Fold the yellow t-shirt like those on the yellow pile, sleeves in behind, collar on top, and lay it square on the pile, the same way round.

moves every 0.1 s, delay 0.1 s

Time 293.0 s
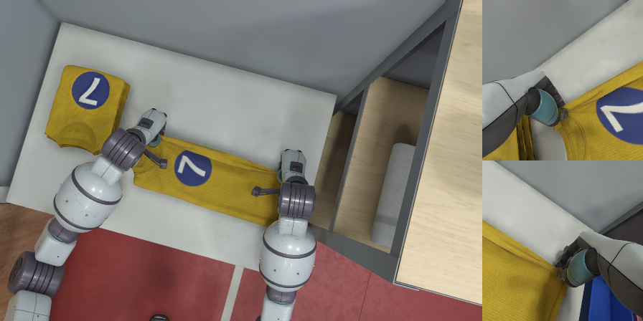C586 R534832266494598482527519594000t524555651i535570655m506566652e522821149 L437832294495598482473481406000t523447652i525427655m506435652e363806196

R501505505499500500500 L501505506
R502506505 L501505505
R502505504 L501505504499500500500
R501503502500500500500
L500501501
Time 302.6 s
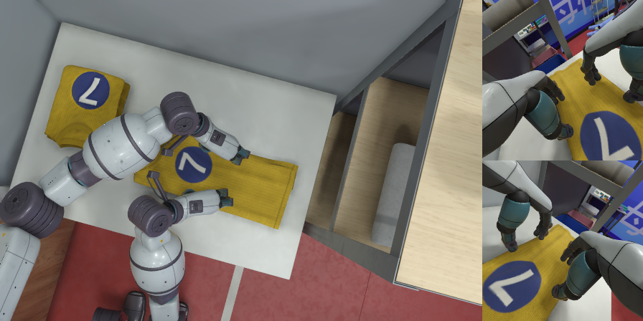C586 R476829251505599515600495499065t521515654i529600655m506600655e447842149 L486828282500600493406503535065t521485654i530400655m506399655e370782240

R501508500e507501496 L500507500
R501508500e507501496 L500507500
R500507500e507501497 L500507500
R499507499e507502497 L500507499
R500507499e506501497 L500507499
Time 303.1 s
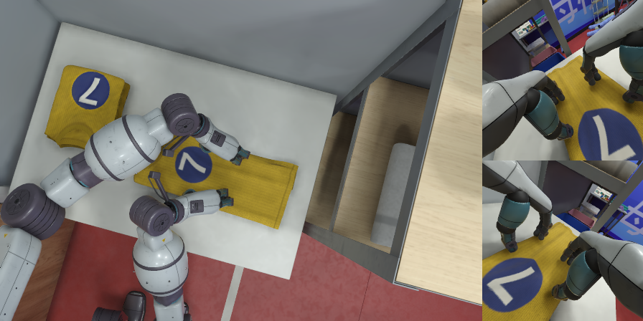C586 R477833251505599515600495499065t521515654i529600655m506600655e451843146 L486832282500600493406503535065t521485654i530400655m506399655e370783240

R500506500e506501497 L500506500
R500506500e505500498 L500506500
Re503500499
hold
hold
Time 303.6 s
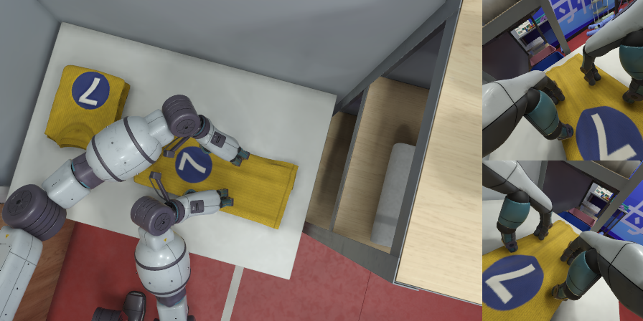C586 R477835251505599515600495499065t521515654i529600655m506600655e453843145 L486835281500600493406503535065t521485654i530400655m506399655e370785239

R500501500 L500501500
R500502501 L500503500
R500503501 L501504500
R500503501 L501504500
R500504500 L500503500
R500504500 L500503500
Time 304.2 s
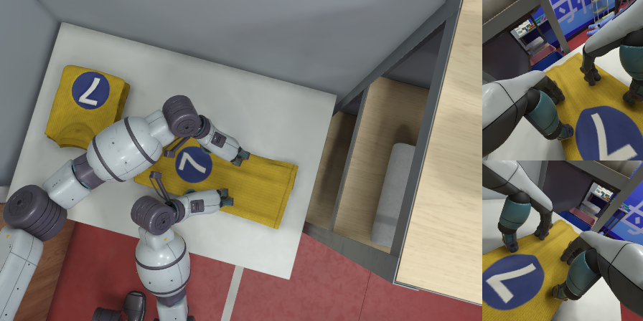C586 R477836251505599515600495499065t521515654i529600655m506600655e453843144 L486836281500600493406503535065t521485654i530400655m506400655e371785239

L500504500
Rt500501499 L500505500
L500505500
R501504501
R501503501t500501500 Lt501498500
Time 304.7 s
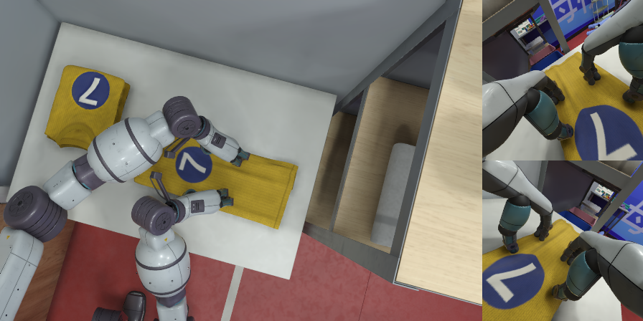C586 R477837251504599515600496499065t521515653i529600655m506600655e453843144 L486838281500600493406503535065t521485654i530400655m506400654e371786238

Rt501509500i500495500m500497500 L500504501t501491499i500505500m500502500
Rt501518499i500489499m500494499 Lt502484498i500509499m500505499
R500503501t502524497i500485498m500492499 L500505500t502479497i500512498m500507499
R500504501t501526495i500483497m500489498 L500504500t502476495i500516497m500510498
Rt501515497i500490498m500491499 Lt501486498i500510499m500508500
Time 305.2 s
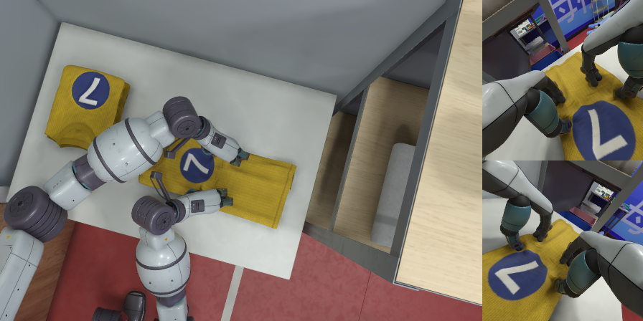C586 R477837251505599515600495499037t523533651i529588654m506594654e453843144 L487838281500600493406503535041t522469652i530410653m506405653e371786238

Rt499503500i500496500 Lt500497500i500504500
Rt499495502i500501501m500496501 L500503501t499504502m500503501
R500503500t499493502 L499504501500500500500t499505502i500499501m500503501
Rt499494502i500502501 Lt499505502
Rt499495502m500498501 Lt499505501i500499501
Rt499495502 Lt499504501
